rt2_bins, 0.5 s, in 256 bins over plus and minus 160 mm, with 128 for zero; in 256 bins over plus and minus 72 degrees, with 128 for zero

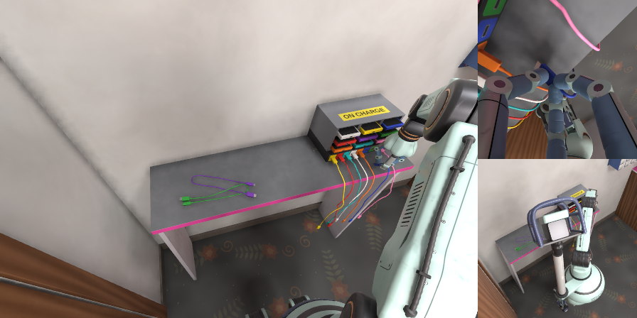R 392 -469 888, 0 1 -100, -99 -17 0, 5, tips 0 -21 147, 5 1 144, -5 1 144. Base. Head -15 50. Camera 47 190 1524, 62 -17 -77, -26 -97 0

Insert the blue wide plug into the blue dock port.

0 128 128 128 128 128 128 255 128 135 127 134 133 133 122 133 134 128 128 128 128 128
